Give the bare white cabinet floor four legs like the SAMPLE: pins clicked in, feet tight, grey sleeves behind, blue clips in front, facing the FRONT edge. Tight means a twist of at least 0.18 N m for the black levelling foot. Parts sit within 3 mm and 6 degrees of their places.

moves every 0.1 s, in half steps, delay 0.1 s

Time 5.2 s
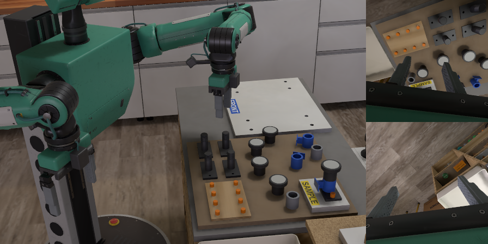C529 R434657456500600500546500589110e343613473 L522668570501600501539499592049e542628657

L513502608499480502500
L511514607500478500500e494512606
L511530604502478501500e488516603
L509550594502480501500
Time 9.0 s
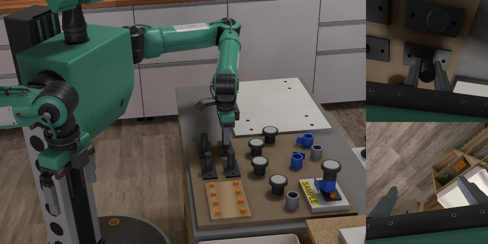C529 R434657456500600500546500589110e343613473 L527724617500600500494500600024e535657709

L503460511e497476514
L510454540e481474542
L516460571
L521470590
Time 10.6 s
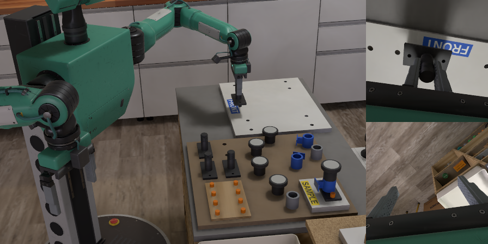C529 R434657456500600500546500589110e343614473 L546710688500600499495501600024e486649757

L526502601
L526500601
L523502602
L526502601
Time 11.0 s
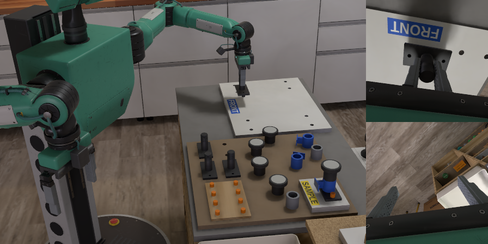C529 R434657456499600500546500589110e343613473 L552711711500600499495501600024e475649762

L526504601e483502506
L524504593e488504505
L521504582501502498500e494502503
L515506563e499500502
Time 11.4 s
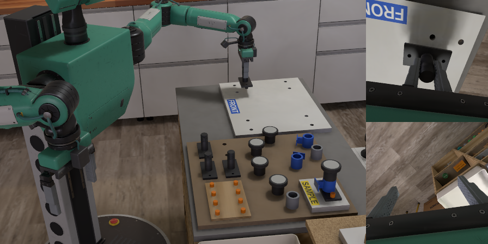C529 R434657456499600500546500589110e343613473 L557712732500600499496501600024e470649763

L510506544e502500501
L503502523e503500499
Le503500499
hold
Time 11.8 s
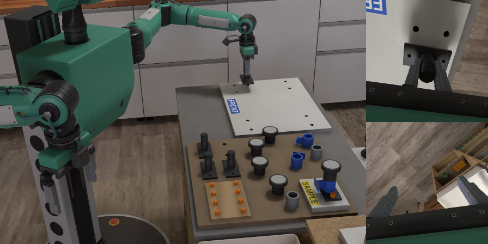C529 R434657456499600500546500589110e343613473 L559714740500600499496501600024e469649763

L498498499
L494500499
L475506500500498500500
L454510500
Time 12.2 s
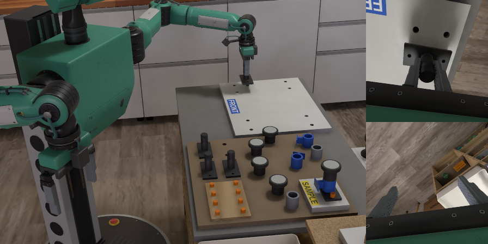C529 R434657456499600500546500589110e343613473 L558714740500600499496501600024e469649763

L446512502500498491500
L449514501501496482500e426504514
L462518499502498480500e435506510
L476520498501500482500e453506506
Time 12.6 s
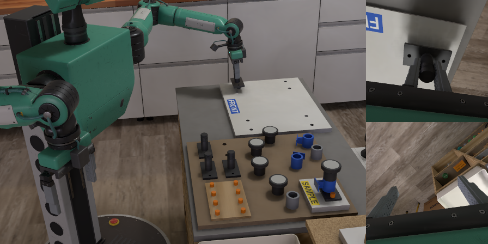C529 R434657456500600500546500589110e343613473 L548718740509600501494500600024e457649766

L489520499
L496514500499500497500
L500508500
L503504499
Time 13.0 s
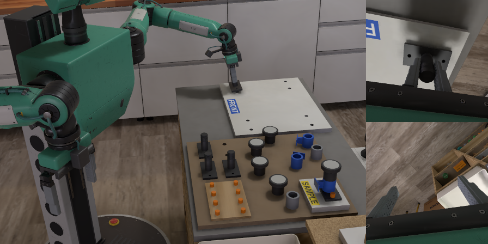C529 R434657456499600500546500589110e344613473 L546722740515599501494500600024e451650766

L502504501
L498504503
L495504504
L493502501499500502500
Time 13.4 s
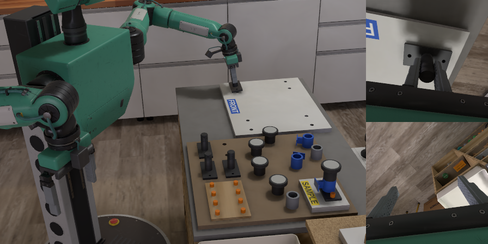C529 R434657456499600500546500589110e344613473 L546722740515599501494500600024e451649766

L494502499499500506500
L496500500499500511500
L497500501498500515500
L500502500499500518500
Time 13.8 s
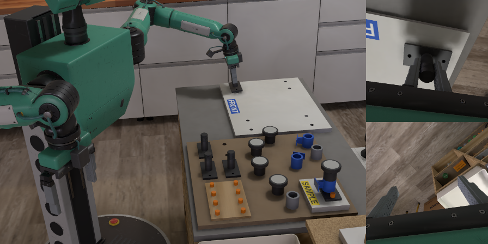C529 R434657456499600500546500589110e344613473 L546722740511599500494500600024e452649766

L502506501500500516500
L502506501499500513500
L502502501
hold
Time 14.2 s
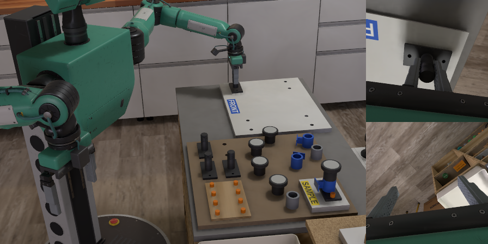C529 R434657456499600500546500589110e344613473 L547723740500600500494500600024e459649765

L498500499
hold
L498500499500500500524
hold
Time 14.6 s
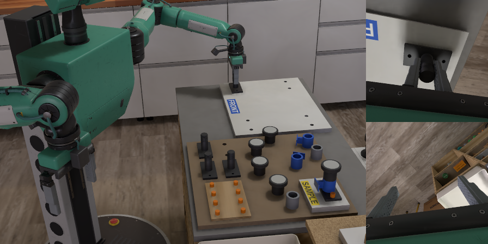C529 R434657456499600500546500589110e344613473 L547723740500600500494500600024e460649765

L499498502
L499496502
L497492501
L498476499
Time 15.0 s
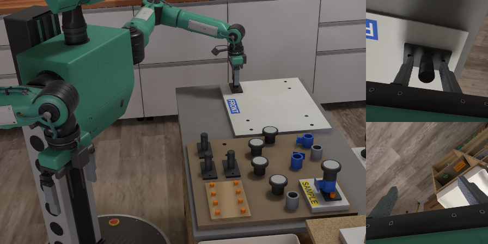C529 R434657456499600500546500589110e344613473 L547723740500600500494500600048e460649765

L498456499e494506503
L498432495e489508503
L494418485
L485430457
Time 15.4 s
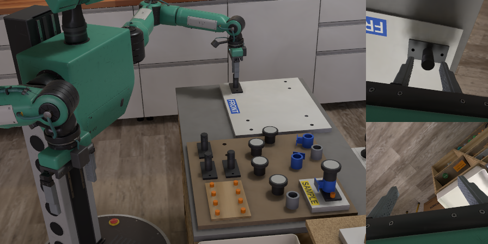C529 R434657456499600500546500589110e343613473 L547712739500600500494500600048e458649766

L476452427
L469474407e513502501
L466490401e518506496
L465498398e525504496
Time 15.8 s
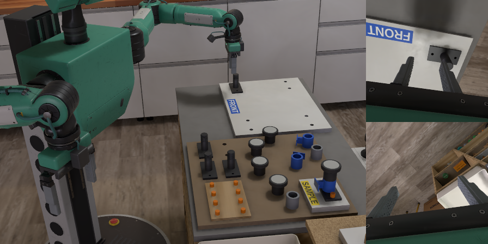C529 R434657456499600500546500589110e344613473 L542703723500600500494500600048e459649765

L465500398e535500494
L465500398e542498491
L466500396e550500489
L467500399497500501500
